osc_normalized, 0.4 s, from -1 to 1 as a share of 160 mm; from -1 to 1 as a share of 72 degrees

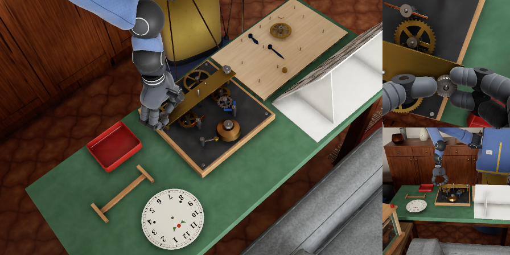R 696 -383 914, -1 0 -100, 52 -86 0, 14, tips 0 -22 158, 15 13 160, -15 15 160. Camera 1396 -490 1929, -52 13 -84, 39 91 -10

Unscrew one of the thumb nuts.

[0.001, -0.002, 0.000, 0.000, 0.001, 0.094, 0.99, 0.000, 0.000, 0.000, 0.000, -0.001, 0.006, 0.000, 0.000, 0.000]
